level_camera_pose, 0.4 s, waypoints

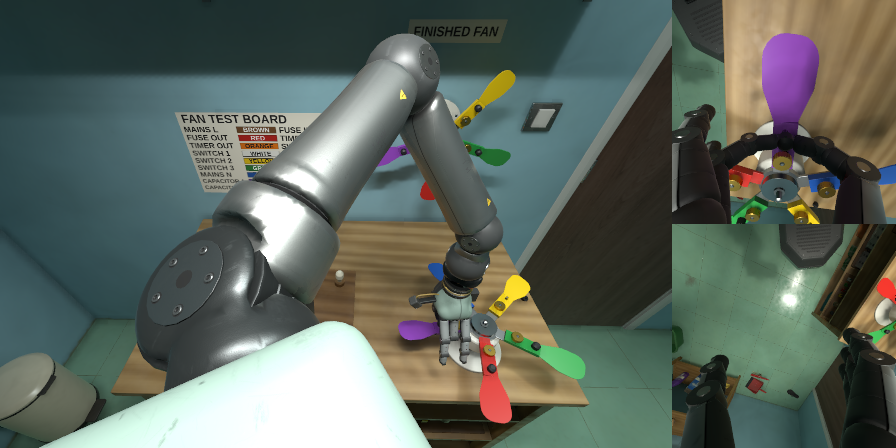R 537 330 -120, 0 100 0, -44 0 90, 126, tips 0 -75 145, 23 74 147, 0 74 147, -23 74 147. L 251 661 361, 2 100 -2, -7 2 100, 12, tips 0 18 128, 23 -82 143, 0 -13 131, -23 -82 143. Base. Head 64 42. Camera 784, 0 67 74, 100 0 0
R634583220500600500456500590126t500500500i500500500m500500500r500500500 L563665340502600498493502600012t500500500i500500500m500500500r500500500 B500500500 E500500

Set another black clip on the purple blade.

L563665341502600498492502600000t500497499m500504498
